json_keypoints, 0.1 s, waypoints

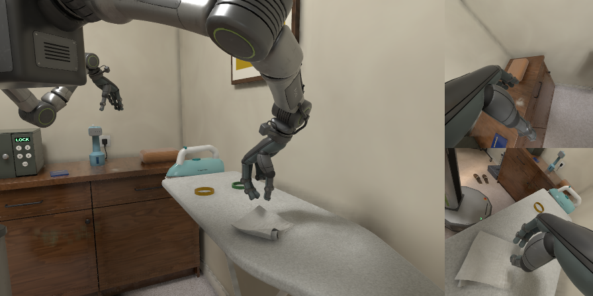R 285 -611 960, -6 -12 -99, 45 88 -14, 27, tips 18 33 148, 28 78 149, 8 78 149, -12 48 79, -26 47 70. L 729 265 1195, 0 0 -100, -100 0 0, 114, tips 18 13 147, 25 -124 148, 5 -124 149, -15 -125 145, -33 -123 122. Camera -483 -795 1205, 92 35 -15, 35 -93 -1
{"right": {"points": [292.8, -596.6, 1079.2, 274.7, -631.7, 963.4, 295.7, -590.3, 957.1], "thumb": [17.8, 33.3, 148.2], "index": [28.4, 78.1, 149.3], "middle": [7.6, 77.8, 149.2], "ring": [-11.6, 48.2, 78.5], "little": [-25.8, 47.0, 70.5]}, "left": {"points": [729.1, 264.6, 1315.1, 661.8, 264.8, 1195.3, 796.0, 264.8, 1195.0], "thumb": [17.9, 12.6, 147.0], "index": [25.1, -124.1, 148.4], "middle": [4.8, -124.5, 149.1], "ring": [-14.9, -125.3, 144.6], "little": [-33.4, -122.9, 122.4]}}

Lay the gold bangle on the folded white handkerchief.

{"right": {"points": [289.9, -606.5, 1045.0, 275.9, -632.5, 926.3, 297.3, -590.4, 923.9], "thumb": [17.9, 33.1, 148.3], "index": [28.4, 77.8, 149.4], "middle": [7.7, 78.3, 149.4], "ring": [-11.6, 48.2, 78.1], "little": [-25.7, 47.0, 70.5]}, "left": {"points": [729.4, 265.2, 1314.8, 662.2, 265.3, 1194.9, 796.4, 265.3, 1194.8]}}
